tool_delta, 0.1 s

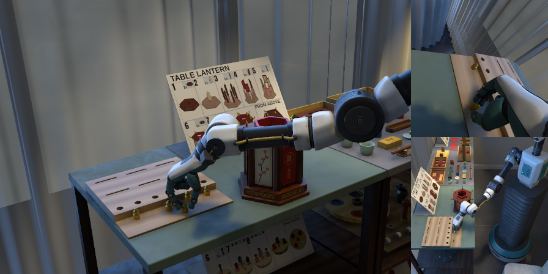R -82 582 1058, 0 100 1, -97 0 23, 16, tips 15 31 124, 23 62 126, 6 61 125, -10 40 66, -21 40 60. Base. Camera 611, -2 36 93, 100 5 0

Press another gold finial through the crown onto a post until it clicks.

R500500500500500500493t500504500i500494500m500495500r500500500l499500499 B500500500
